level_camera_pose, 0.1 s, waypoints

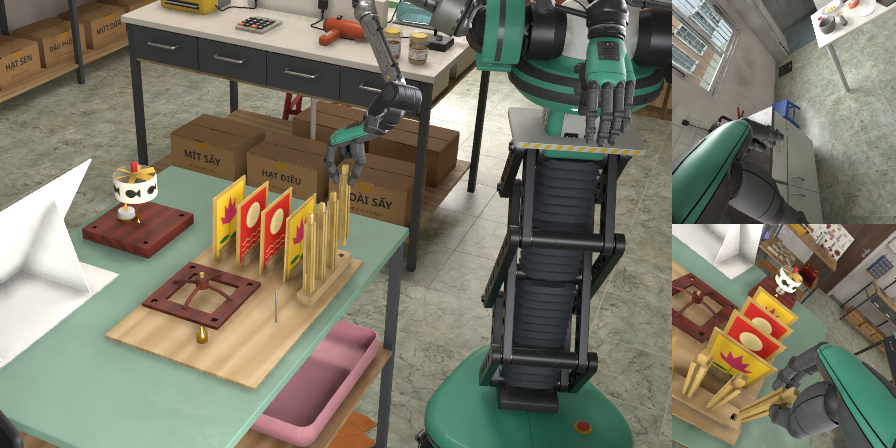R 46 836 1640, -1 100 -1, -90 0 43, 14, tips 15 32 124, 24 61 126, 6 60 125, -10 41 56, -22 41 51. L 436 573 1351, 0 100 0, 8 0 100, 96, tips 15 12 123, 21 -106 124, 4 -106 125, -13 -107 122, -28 -104 102. Base. Camera 1056, 2 50 87, 100 -3 0
R512709660499600499410500543014t500500500i500500500m500500500r500500500l500500500 L609643588500600500508500600096t500500500i500500500m500500500r500500500l500500500 B500500500

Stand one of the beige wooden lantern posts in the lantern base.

R512706660499600499410500544001t501510497i499496499m500496498r500502499 B499500500
